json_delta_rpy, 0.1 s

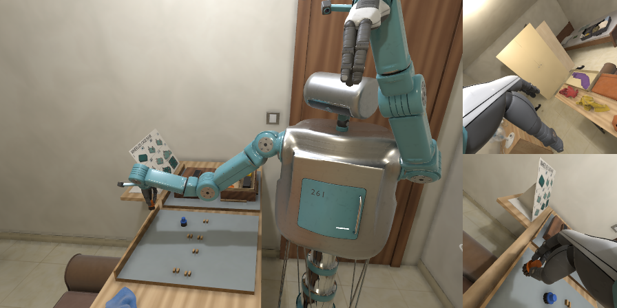R 116 -763 148, 0 -1 -100, -95 -30 0, 12, tips 15 32 124, 24 58 125, 6 60 125. L 441 9 778, 20 0 -98, -98 0 -20, 96, tips 15 12 123, 21 -106 124, 4 -106 125. Base. Camera 977 19 847, -84 -37 -39, -40 92 -1

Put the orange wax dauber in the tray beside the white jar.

{"right": {"grip": 0.00}}
